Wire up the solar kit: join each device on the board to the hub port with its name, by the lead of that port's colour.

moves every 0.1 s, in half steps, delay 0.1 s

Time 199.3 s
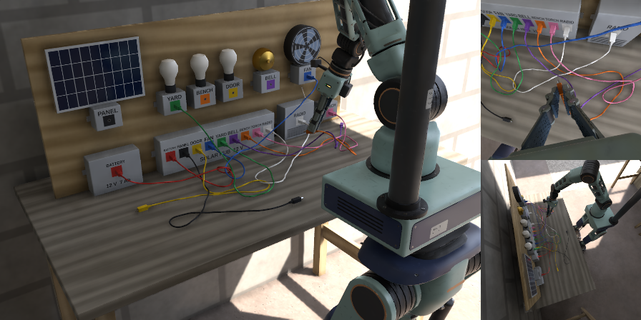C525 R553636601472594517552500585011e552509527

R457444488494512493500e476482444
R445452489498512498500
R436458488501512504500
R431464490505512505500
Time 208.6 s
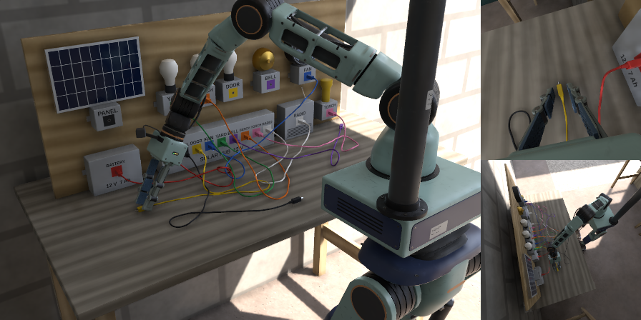C525 R433667540458586471443500582032e509544520

hold
hold
hold
hold
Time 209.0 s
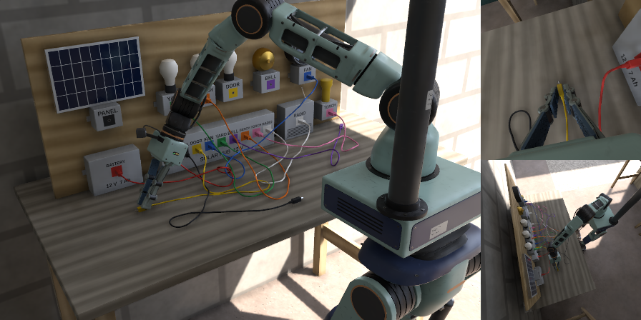C525 R433667540458586471443500582011e509544520

hold
hold
hold
R500472502500504500500
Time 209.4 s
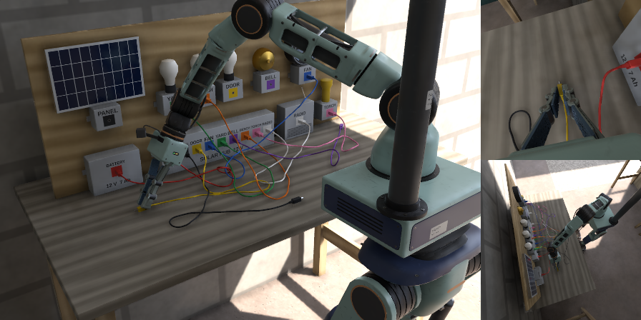C525 R433667540458586471443500582011e509544520

R503442505500508500500
R507412507500510500500
R510400508500512498500e530434467
R513392512500514498500e533432463
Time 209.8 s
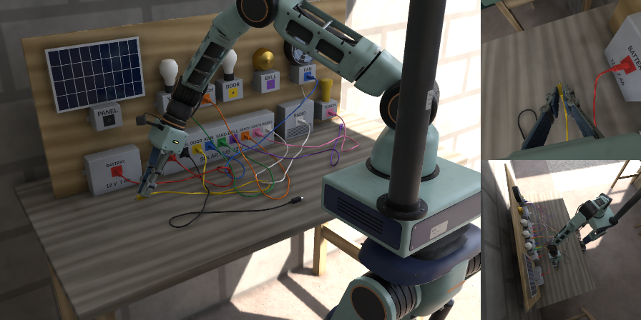C525 R434653542456586474448499585011e515532516

R515392513500516500500e539436463
R523398522500520500500e545440468
R532404528500526498500e549442470
R544414538498532498500e552444473
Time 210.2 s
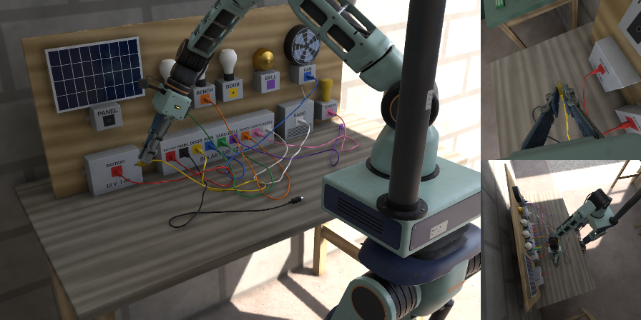C525 R438630546453586481461499592011e525518508

R554432546498534500500e550452475
R559452551500536500500e547460482
R562468553500538498500e544468485
R562476555500538498500e538474486
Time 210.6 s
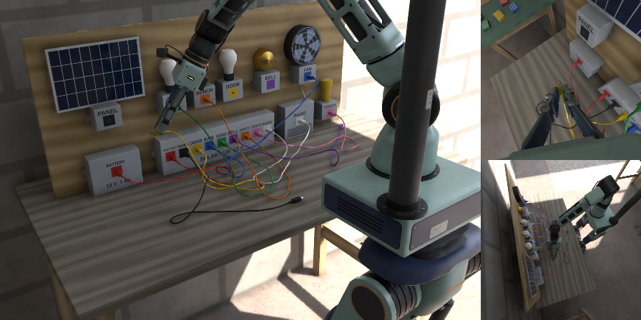C525 R450616556449586493487500599011e536508504

R564478554500538498500e534476485
R566478554500538500500e534478485
R564478554500536500500
R564478552500536498500
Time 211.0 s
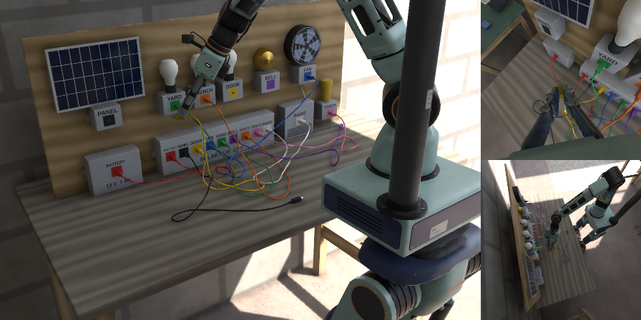C525 R464611568449585508516500599011e544504501

R564478554500538498500
R564478554502538498500
R564478554502538498500
R566478552500538498500
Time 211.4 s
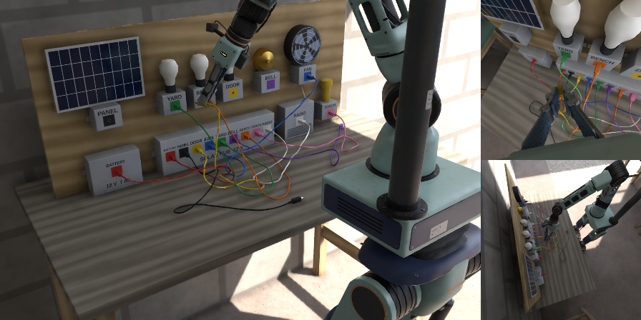C525 R478606580454586522543500590011e550501499

R567478556500538500500e506496489
R561478561500538500500
R556478566500538498500
R549478578500538498500
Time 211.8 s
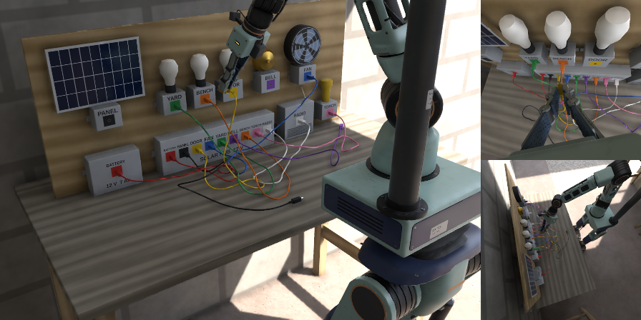C525 R490601591460586532564501577011e550500498

R540480586500536500500
R526484578502528500500
R512490561502518500500
R504494532502510500500
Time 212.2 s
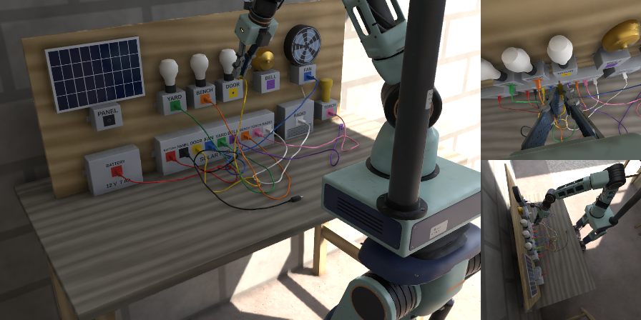C525 R499597610471586541582500557011e541505503

R500498510
hold
R500500500500500500500
hold
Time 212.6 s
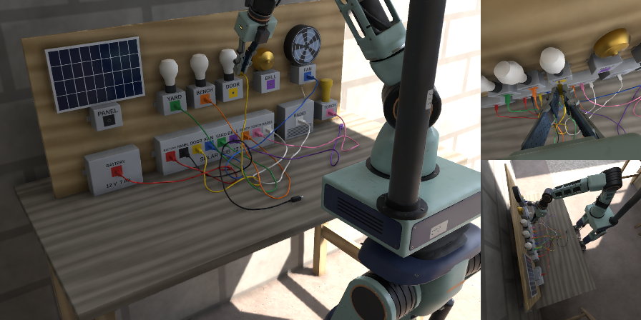C525 R499596612472586543584500554011e540506503

hold
hold
hold
hold
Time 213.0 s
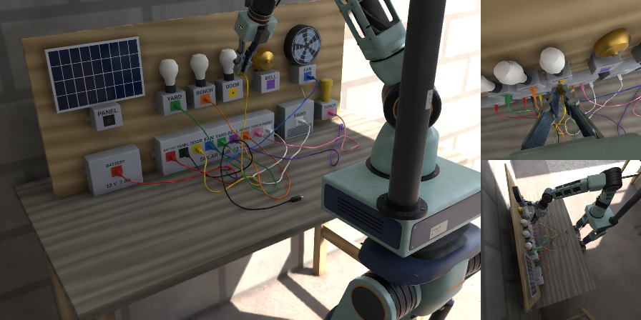C525 R499596613472586543584500554011e540506503

hold
hold
hold
R500518500
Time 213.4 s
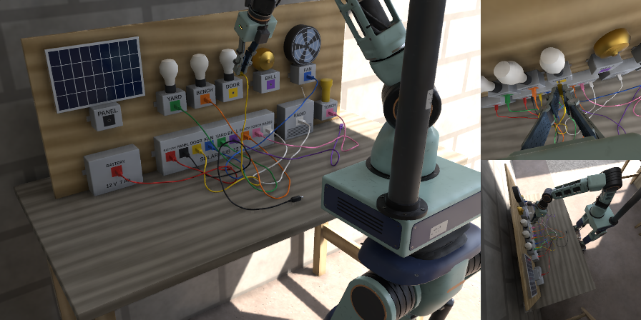C525 R499596613472586543584500554011e540506503

R500540500
R500556502e483514516
R500560500
R500554498
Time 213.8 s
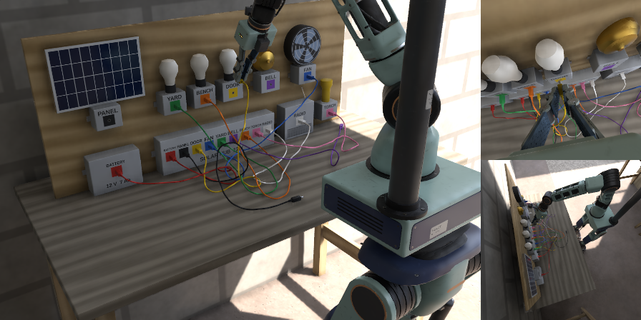C525 R499606613472586543584500554011e538508506

R502544500
R498528502
R497514505
R493504507
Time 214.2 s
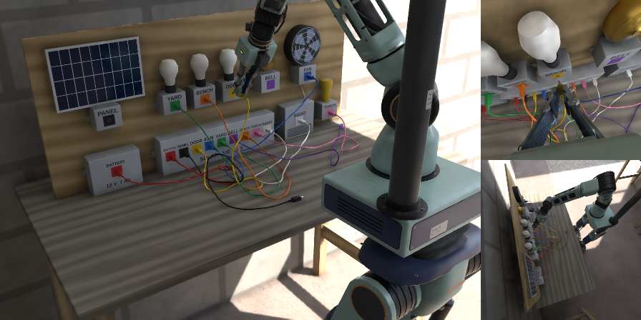C525 R499614613472586543584500554011e536510509

R494502509
R493500514
R491498516
R489500517
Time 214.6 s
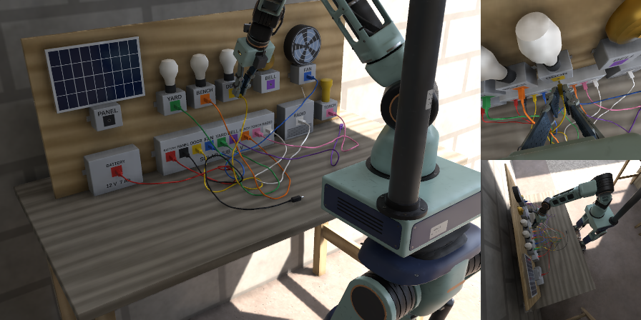C525 R497614616472586543584500554011e534512511

R488500519
R484500524
R485500526
R486500521
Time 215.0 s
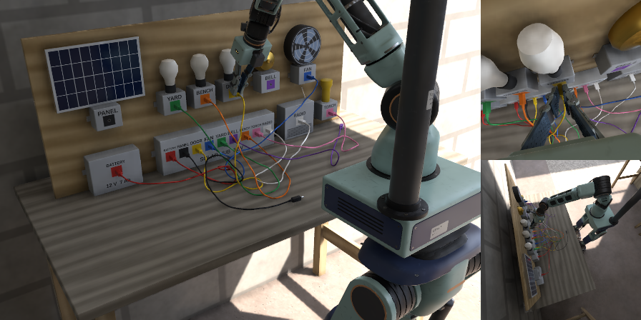C525 R496614618473587541584500555011e532514513

hold
hold
hold
R494500509
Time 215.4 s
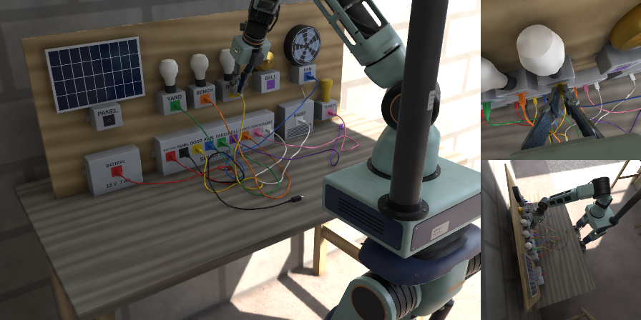C525 R496614618473588540584500554011e532514513

R500500500505500503521
hold
R502500498
hold
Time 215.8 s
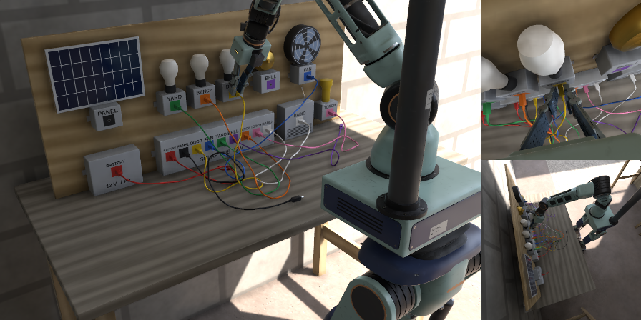C525 R496614618472587542584500555028e533513512

hold
hold
R509480486
R521462465500502500500e518474458
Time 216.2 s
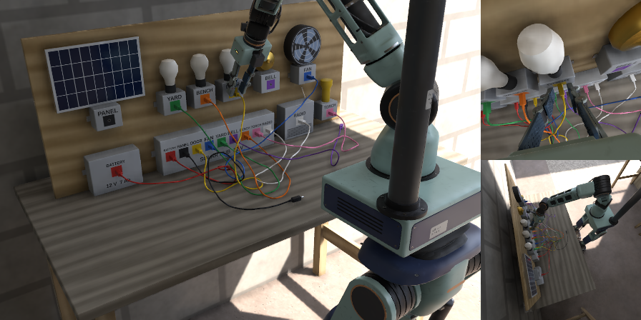C525 R496614617472586542584500554032e535511511

R535468440500516500500
R539492421500534498500
R541524410500548498500
R540548408500558498500
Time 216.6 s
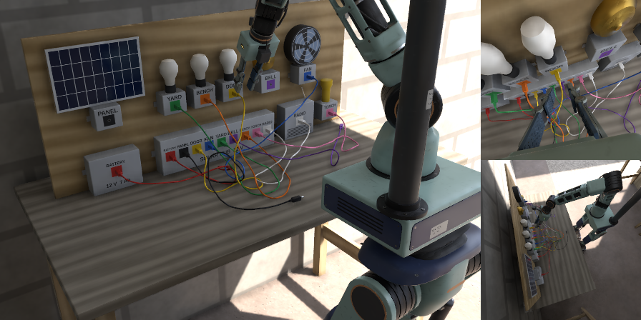C525 R504609603480586546592500540032e536507493

R543558410498562498500e418558386
R543558410500564498500e409582382
R541556410500564498500
R543558410500566498500
